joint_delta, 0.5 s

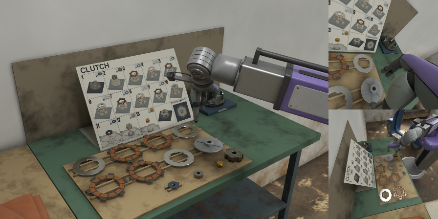R joints -42 99 85 -37 -93 79, 562 311 169, 0 0 -100, 76 -65 0, 68, tips 15 6 122, 23 89 123, 6 89 123, -8 32 78, -18 32 70. Torso joints 638. Base. Camera -258 863 656, 80 -42 -44, -46 -89 1

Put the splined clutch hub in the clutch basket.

R510456489500406689501t500500500i500501500m500500500r500500500l501500500
